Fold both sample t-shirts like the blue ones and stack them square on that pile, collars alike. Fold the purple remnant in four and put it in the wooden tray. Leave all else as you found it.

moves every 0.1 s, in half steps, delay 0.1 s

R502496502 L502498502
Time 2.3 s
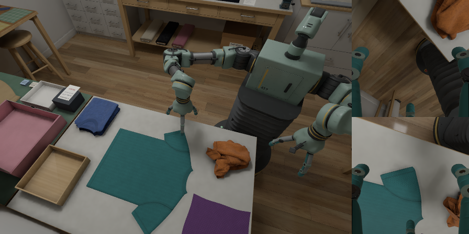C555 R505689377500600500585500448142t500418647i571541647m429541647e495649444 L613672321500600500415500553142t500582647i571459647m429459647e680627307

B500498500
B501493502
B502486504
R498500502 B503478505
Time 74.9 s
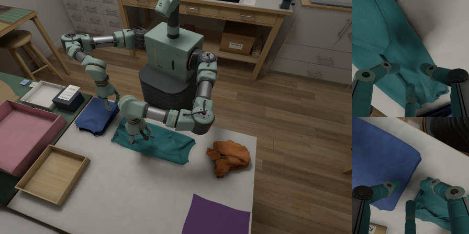C555 R410695407499600494590498457038t500472647i523513647m477513647e366639465 L452699358500600502459502409039t500528647i524486647m476486647e522651349

R518504490496546500500i501501500m499501500 L466496501510490496500
R518504490496548498500 L468498503508492496500
R520504490496548498500 L466498507508494498500
R520504490496548496500 L466500511
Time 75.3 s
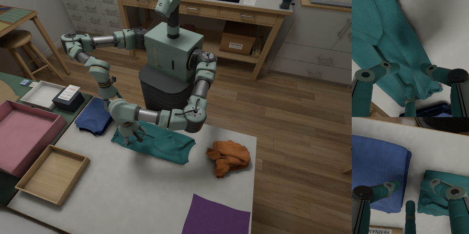C555 R412696405498600492574496433040t500472647i524514647m476514647e367638463 L445699358503600508465508407040t500528647i524486647m476486647e515650351

R520506492496546496500 L466500511504498500500
R520508492496546496500 L466504513502498500500
R520508490494546496500 L466504513502498498500
R520508490494546496500 L466506513502498498500
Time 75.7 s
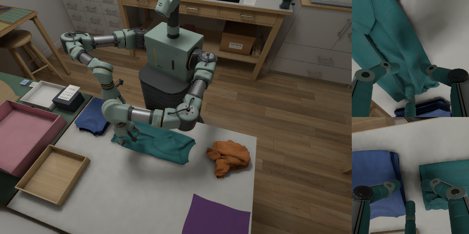C555 R416698403497600491551493414040t500472647i524514647m476514647e369635460 L439700360503599511466511407040t500528647i524486647m476486647e508650353

R520510492494544496500 L464506513
R520512492494542496500 L464508513504498500500
R520514492496542496500 L466510513
R518514492496542496500 L466510513
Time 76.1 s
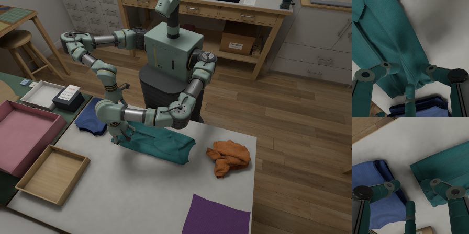C555 R419700401497599488526489404040t500472647i524514647m476514647e371634457 L432701362504599513467513406040t500528647i524486647m476486647e501651356

R520514492496540494500 L468510513502500500500
R520512492494538496500 L468510513
R518512494494536496500 L470510513502498498500
R518512494496534496500e510508482 L470510511502498500500
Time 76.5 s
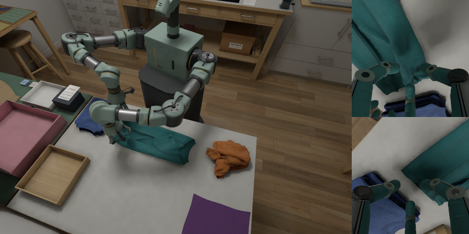C555 R422703399496599486501486401040t500472647i524514647m476514647e373633454 L426704364505599514467515407040t500528647i524486647m476486647e495652359

R516512494496532496500e508510484 L472510511502498500500
R516512494496530498500e510508482 L474508511502500500500
R516510496496528498500 L476508510502500500500
R516510496498526498500 L478506510502500500500
